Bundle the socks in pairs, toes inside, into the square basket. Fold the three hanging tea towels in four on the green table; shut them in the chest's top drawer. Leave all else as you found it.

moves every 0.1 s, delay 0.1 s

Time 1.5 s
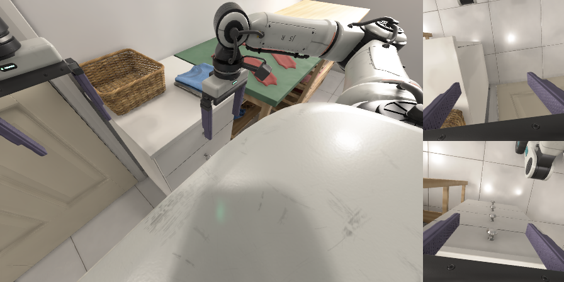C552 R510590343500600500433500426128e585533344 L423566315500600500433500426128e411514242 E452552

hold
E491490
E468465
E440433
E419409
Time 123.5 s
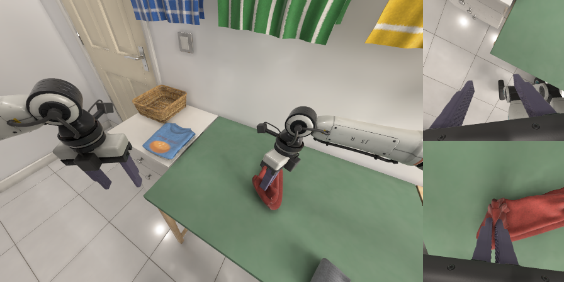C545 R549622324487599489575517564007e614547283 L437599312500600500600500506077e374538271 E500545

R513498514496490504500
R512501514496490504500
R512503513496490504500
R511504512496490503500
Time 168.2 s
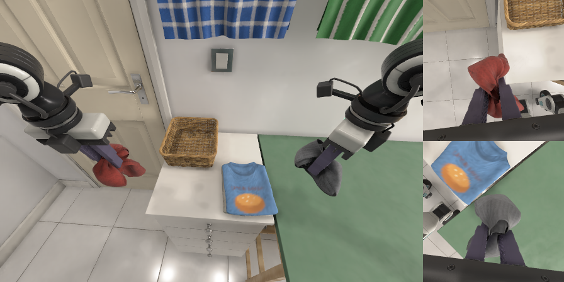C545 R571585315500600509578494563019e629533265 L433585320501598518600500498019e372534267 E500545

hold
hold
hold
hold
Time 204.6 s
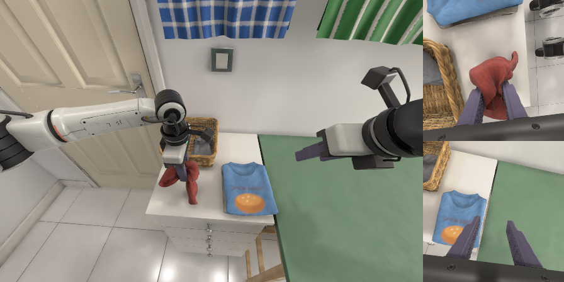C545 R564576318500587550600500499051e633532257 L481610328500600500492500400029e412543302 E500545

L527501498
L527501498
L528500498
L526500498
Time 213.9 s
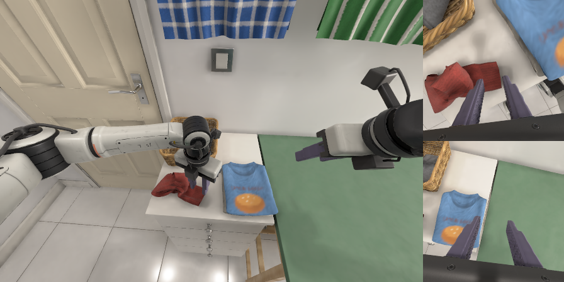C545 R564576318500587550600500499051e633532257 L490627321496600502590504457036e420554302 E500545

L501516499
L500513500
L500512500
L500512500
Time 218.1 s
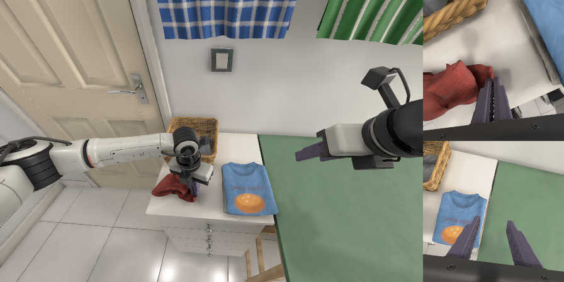C545 R564576318500587550600500499051e633532257 L485633323505600498593495464003e412558299 E500545

L492484504497496492500
L490485504497497493500
L490486505497497493500
L489487506498496493500
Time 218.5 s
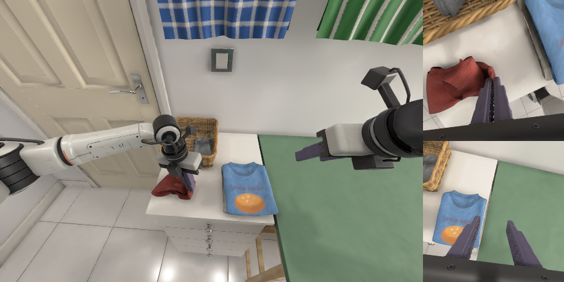C545 R564576318500587550600500499051e633532257 L481626325517598494593482469003e403556295 E500545

L488489506498496493500
L488490505498496492500
L488491506498496492500
L487494506498497492500
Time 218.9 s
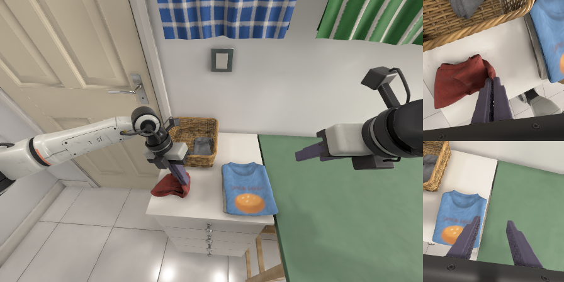C545 R564576318500587550600500499051e633532257 L476621328529596493592471475003e395555290 E500545

L488496506498497493500
L489498505498496493500
L490500505498496492500
L490502504498496492500
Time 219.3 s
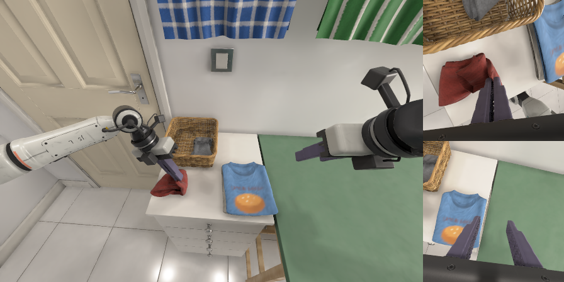C545 R564576318500587550600500499051e633532257 L471620330540591492589459481003e389556285 E500545

L491504504499496492500
L493506503499496492500
L495508503499496492500
L496510502499497493500
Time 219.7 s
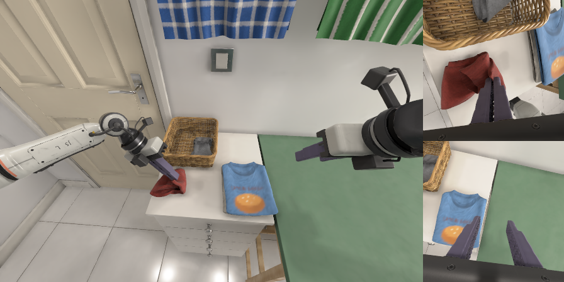C545 R564576318500587550600500499051e633532257 L468622332551586493585448488003e385559279 E500545

L498511501499497493500
L499507501
L499502500500499499500
L500500500
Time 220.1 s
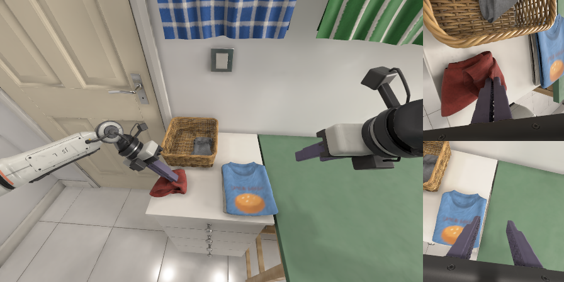C545 R564576318500587550600500499051e633532257 L467625332557582494582443491003e384561277 E500545

hold
hold
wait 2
L498504500500500501500
L496509501500500503500
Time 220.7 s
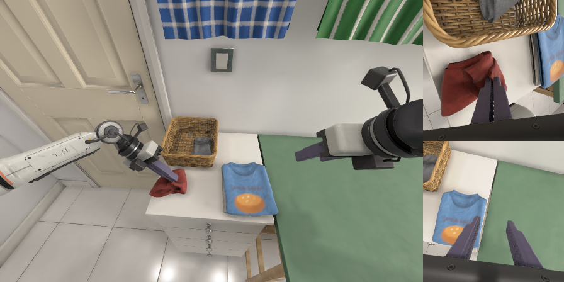C545 R564576318500587550600500499051e633532257 L467626332556583494582444490003e384561277 E500545

L495511501500500503500
L495510502501500503500
L495510502501500504500
L495510501500500504510
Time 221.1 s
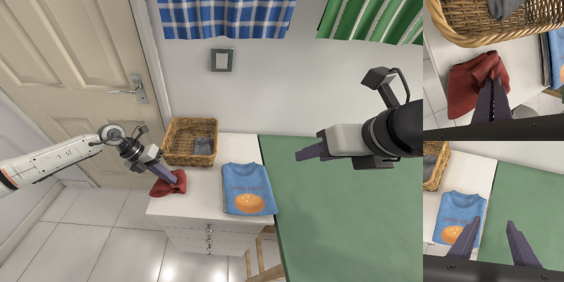C545 R564576318500587550600500499051e633532257 L465631333552586494585448490003e385562278 E500545

L495507501500500505506
L495503501501500507511
L496501500501500508500
L496502500500500508508
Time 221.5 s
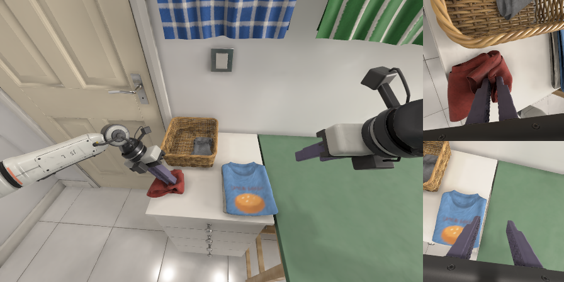C545 R564576318500587550600500499051e633532257 L463633333543590495589456489014e386561280 E500545

L495502501501500508500
L494503501501500508500
L494502500501500509500
L493503500501500511500
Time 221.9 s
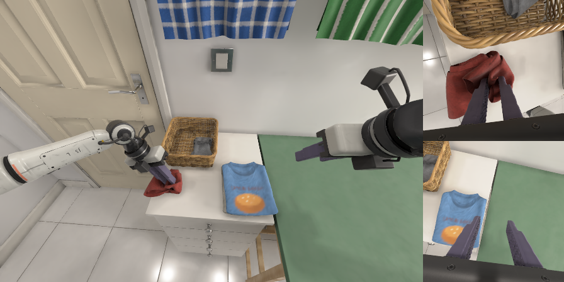C545 R564576318500587550600500499051e633532257 L460633334532595497594468489020e388559282 E500545

L492503501501500511500
L492501501501500511509
L495492500501502509500
L497482500501505508518
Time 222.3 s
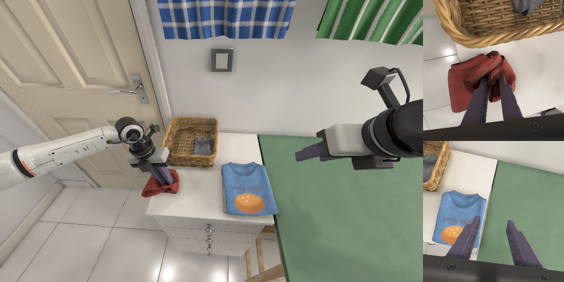C545 R564576318500587550600500499051e633532257 L457632334516599498598484487030e390557286 E500545

L499478500501507507500
L500478500502508506507
L503483499501511504500
L507490498501514502506
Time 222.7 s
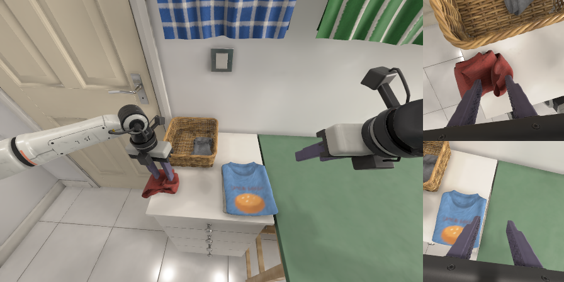C545 R564576318500587550600500499051e633532257 L457623334507600499596493474045e393552289 E500545

L508493498501515502500
L507493499500516501506
L507493498500516501500e505491506
L507493498501515501507e507492507
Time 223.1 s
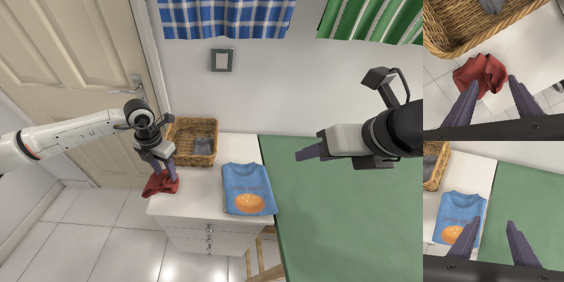C545 R564576318500587550600500499051e633532257 L461620333505600499587495451057e395550292 E500545

L507492499501516501500
L508493498501516501506
L508493498501515502500
L507493498500515502507
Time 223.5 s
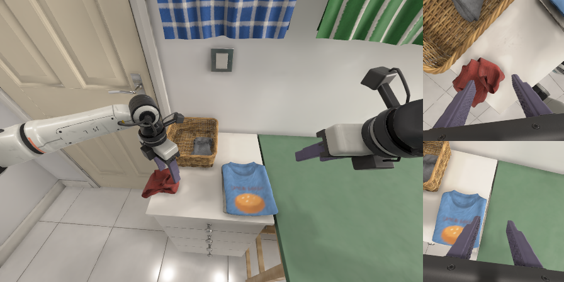C545 R564576318500587550600500499051e633532257 L464616332502600500573498432070e398548294 E500545

L507493498500516501500
L507493498501515501500
L504496499501509501500
L501499500
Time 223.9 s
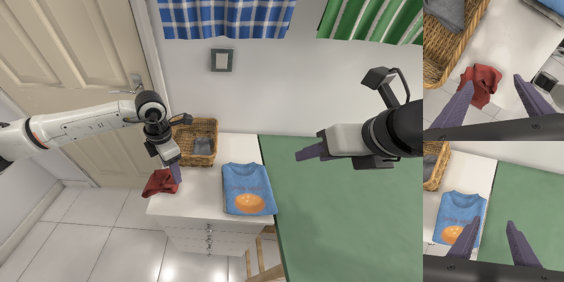C545 R564576318500587550600500499051e633532257 L467614331500600500558500418077e400546296 E500545

hold
hold
L499503501500492501497
L499506503501485502495
L499507503501483503500
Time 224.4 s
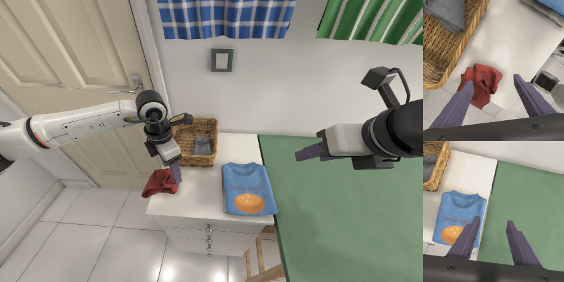C545 R564576318500587550600500499051e633532257 L466615332499600500564501423074e401547296 E500545

L498506503501483503500
L497506503502484502500
L498506503502484502496
L498506503501483503500
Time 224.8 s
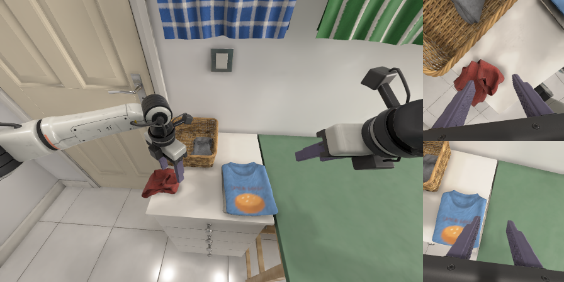C545 R564576318500587550600500499051e633532257 L465618333495600502582505442068e403548297 E500545

L498506503501483503500
L498507502501484503500
L498507502501484503496
L498506503502483503500
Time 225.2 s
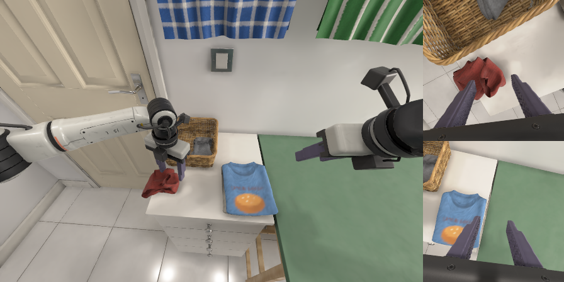C545 R564576318500587550600500499051e633532257 L465620334490599501593510465064e406550298 E500545

L498506503502483503500
L498506502501484503500
L498507502501485502500
L499511501501491501500
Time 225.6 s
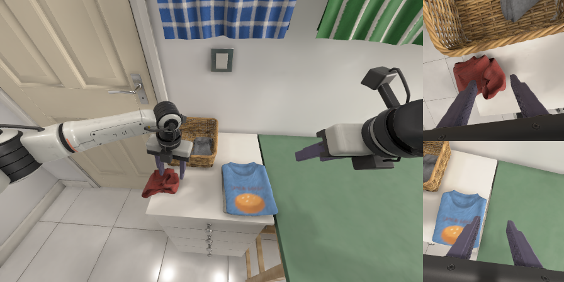C545 R564576318500587550600500499051e633532257 L464623336485599500598515491064e408552299 E500545

L500515500500497500497
L500517500500500500500
L500518500
L501518500
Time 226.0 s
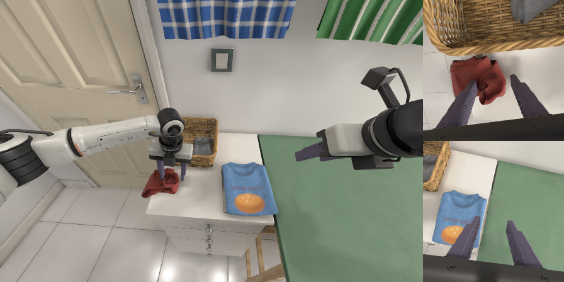C545 R564576318500587550600500499051e633532257 L464630336485599500599515496063e409555298 E500545

L500516500
L500510500
hold
hold
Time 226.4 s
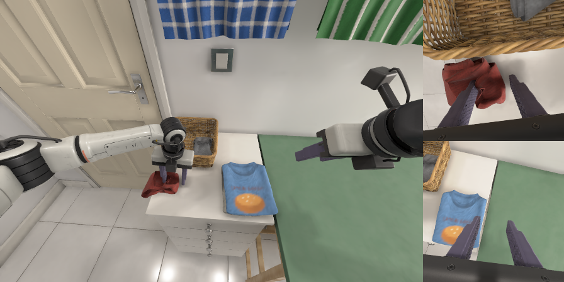C545 R564576318500587550600500499051e633532257 L464635336485599500599515496061e410557298 E500545

hold
hold
L500501500
hold
L500502500
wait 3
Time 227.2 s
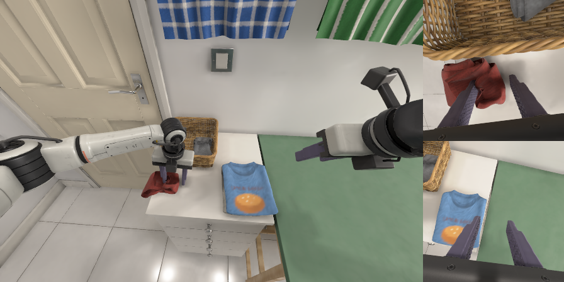C545 R564576318500587550600500499051e633532257 L464636336484599500599516496062e410557298 E500545

L500502500
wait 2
L500501500500500500492
L499501500
L498501500501500500483
L498501500
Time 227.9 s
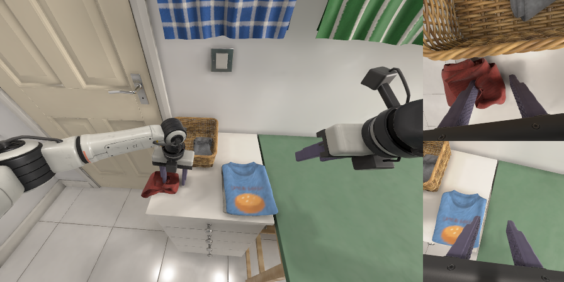C545 R564576318500587550600500499051e633532257 L463636336484599501599516496054e410557298 E500545

L498501500500500499482
L498502500
L498502500500500500490
L498502500500500500500
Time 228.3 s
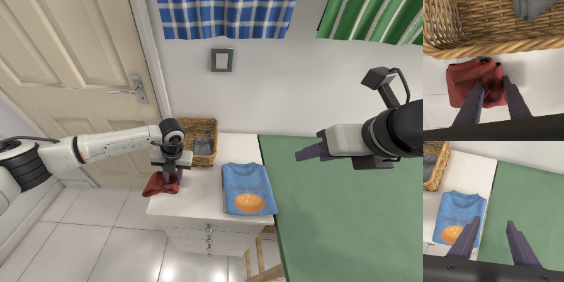C545 R564576318500587550600500499051e633532257 L462636336484599501599516496027e409557298 E500545

L498503500500500499491
hold
L498503499500500500491
L497502500
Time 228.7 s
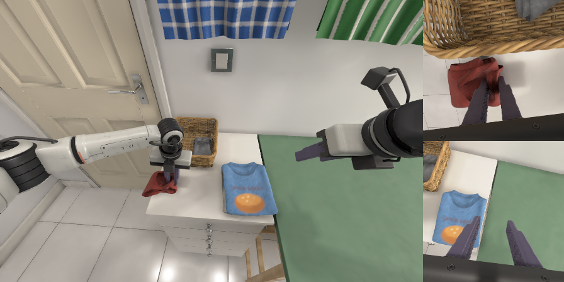C545 R564576318500587550600500499051e633532257 L462635336484599501599516496011e408557298 E500545

L497503500500500500494
L497503500499500500494
L496502500
L497502500500500500500
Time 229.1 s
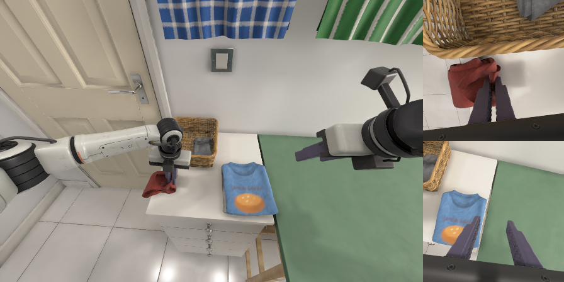C545 R564576318500587550600500499051e632532257 L461635336484599500599516496008e408557297 E500545

hold
hold
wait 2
L502497499500501498500
L505494498500501496500
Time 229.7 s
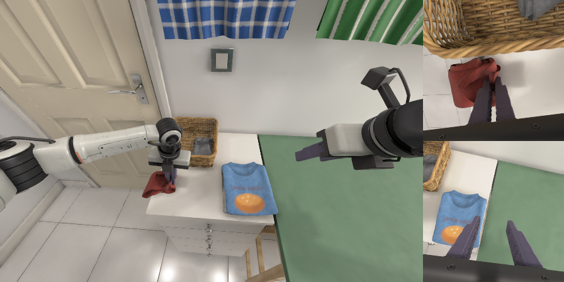C545 R564576318500587550600500499051e633532257 L461635336486599501599514495008e407556297 E500545

L506493497500501496500
L507492497499502496500
L508490498499502495500
L508490498500502495500
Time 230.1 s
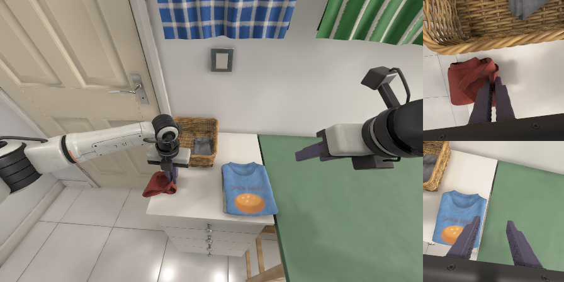C545 R564576318500587550600500499051e633532257 L464631335492600500599508493007e405556296 E500545

L507489497500502493500
L506487497499502491500
L505486497498502490500
L505487497498502490500
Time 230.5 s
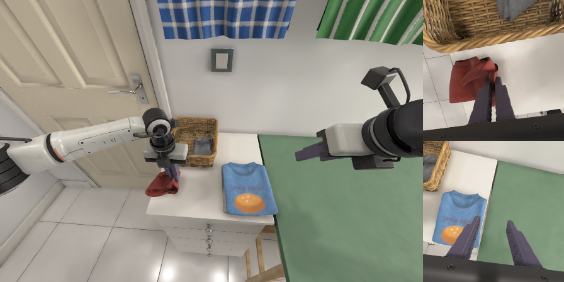C545 R564576318500587550600500499051e633532257 L467625333505600499599495490007e400554294 E500545

L505487497499502491500
L505486497499502491500
L506486497499503490500
L505487497499502491500
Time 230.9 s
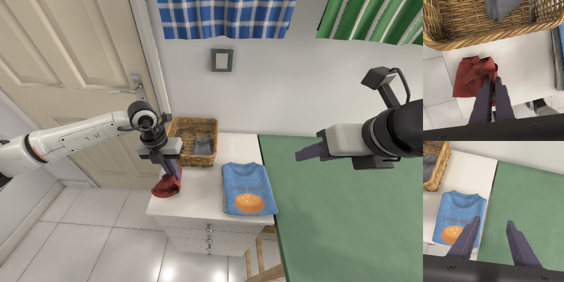C545 R564576318500587550600500499051e633532257 L469619332519598497597481486007e395554290 E500545

L503492498499501494500
hold
hold
hold
